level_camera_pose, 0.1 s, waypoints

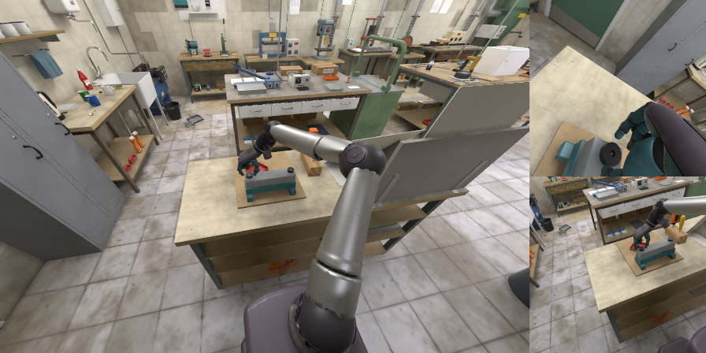R -75 552 594, 1 100 1, -100 1 -1, 25, tips 15 19 124, 15 74 126, 6 43 74, -10 40 66, -22 39 60. Base. Camera 708, 0 69 72, 100 0 0
R481638399501600501400501499025t500500500i500500500m500500500r500500500l500500500 B500500500

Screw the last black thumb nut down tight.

R482640398500600500424500436023t500503500i500497500l501501500
